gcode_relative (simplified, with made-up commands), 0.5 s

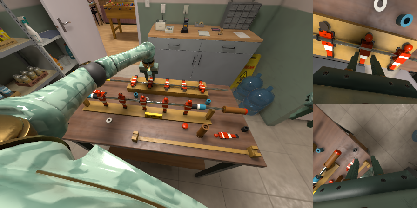R 507 -345 212, 18 -5 -98, -28 -96 0, 35. L 638 321 83, 18 6 -98, -31 95 0, 35. Base. Head 25 50. Camera 124 33 523, 58 27 -77, 43 -91 0

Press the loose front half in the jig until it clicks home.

T2 G91 G1 X19.7 Y5.0 Z-14.6
